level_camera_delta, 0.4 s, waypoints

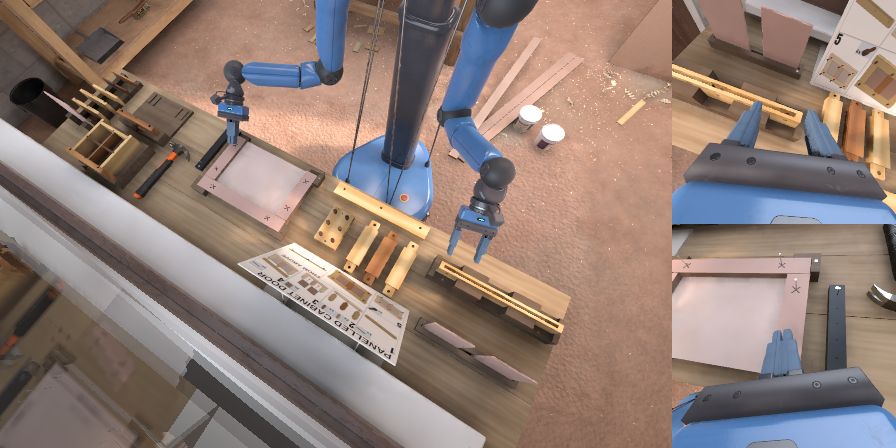R -442 898 670, -21 64 -74, -96 -2 27, 2. L 285 812 209, -26 64 -72, -94 0 33, 60. Base. Camera 1739, -7 93 35, 100 7 0

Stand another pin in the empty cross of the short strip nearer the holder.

R499516499502500498498 L498500500500500500500 B500500500
